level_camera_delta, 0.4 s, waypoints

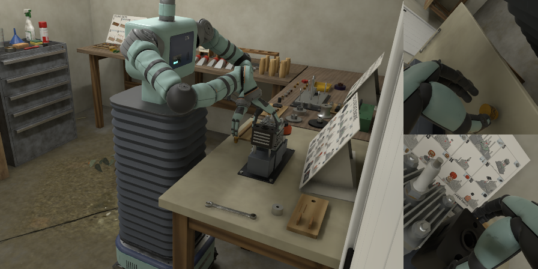R 245 508 1212, -1 100 -2, 89 0 -46, 74, tips 13 -4 104, 18 83 105, 3 83 105. L 171 643 1477, 0 100 0, 30 0 95, 29, tips 13 -19 104, 18 -60 105, 3 -60 105. Base. Camera 694, 1 41 91, 100 -3 0

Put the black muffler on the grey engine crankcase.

R500502500500500500485t501534498i500478501m500487500 L500500500500500500499t500500500i500500500m500501500 B500500500
